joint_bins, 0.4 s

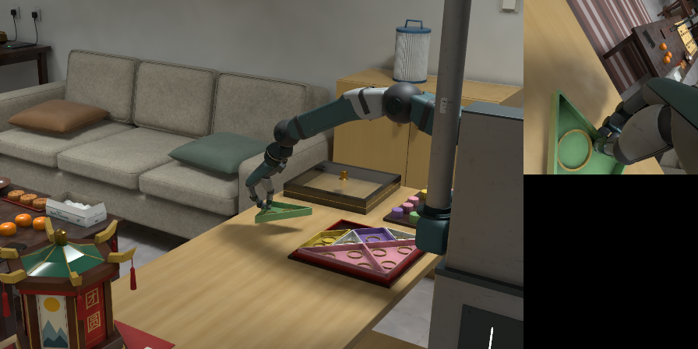R joints -87 68 50 36 -20, 101 727 71, 20 -17 -96, -22 95 -22, 0, tips 15 40 124, 21 53 125, 4 53 125. Torso joints 618. Base. Camera -1503 -310 834, 79 52 -33, 55 -83 1

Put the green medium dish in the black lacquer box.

145 75 223 84 130 0 128 128 128 128 128 128 128 128 128 128 128 128 128
